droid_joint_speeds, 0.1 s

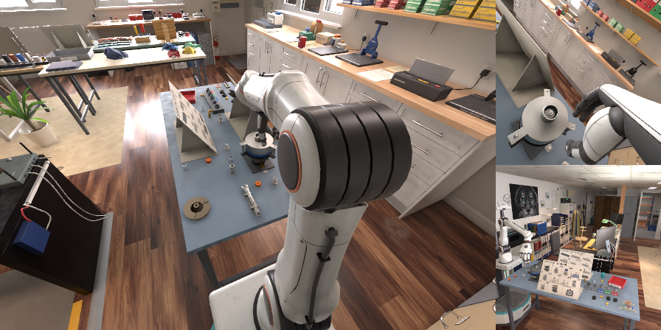R joints 11 3 106 -56 63 58, 585 -207 201, 1 0 -100, 38 -93 1, 54, tips 21 29 176, 34 104 178, 9 104 178, -14 57 94, -30 55 85. Torso joints 460. Base. Head -22 45. Camera 17 125 689, 66 -27 -71, -37 -93 0

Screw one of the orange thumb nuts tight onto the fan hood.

[0.03, -0.20, 0.32, -0.17, 0.07, 0.26, 0.60, 0.000, 0.000, 0.000, 0.000, 0.000, 0.000, 0.000, 0.000, 0.000, 0.000, 0.000, 0.000, 0.000, 0.000, 0.000, 0.000, 0.000, 0.000, 0.00, 0.00, 0.00]
